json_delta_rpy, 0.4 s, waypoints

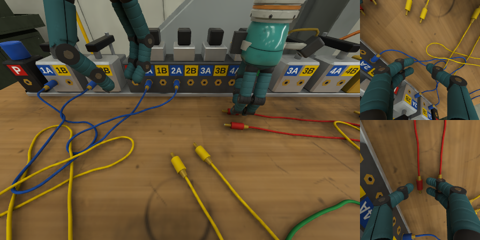R 428 -131 34, -1 1 -100, -99 15 1, 25, tips 0 -22 146, 12 21 146, -12 21 147. L 375 89 121, -1 1 -100, -76 65 1, 25, tips 0 21 145, 12 -20 146, -12 -20 147. Base. Head 0 43. Camera 191 0 203, 73 0 -68, 0 -100 0

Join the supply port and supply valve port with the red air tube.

{"right": {"position": {"x": 0.0, "y": -0.1, "z": -20.7}, "grip": 0.11, "thumb": {"thumb_x": 0.0, "thumb_y": 7.0, "thumb_z": 0.0}, "index": {"index_x": 0.0, "index_y": -5.0, "index_z": 0.0}, "middle": {"middle_x": 0.0, "middle_y": -5.0, "middle_z": 0.0}}, "left": {"position": {"x": 0.0, "y": 0.0, "z": 0.1}, "grip": 0.19, "thumb": {"thumb_x": 0.0, "thumb_y": 0.1, "thumb_z": 0.0}, "index": {"index_x": 0.0, "index_y": -0.1, "index_z": 0.0}, "middle": {"middle_x": 0.0, "middle_y": -0.1, "middle_z": 0.1}}, "head": {"pan": 0.1, "tilt": -0.1}}
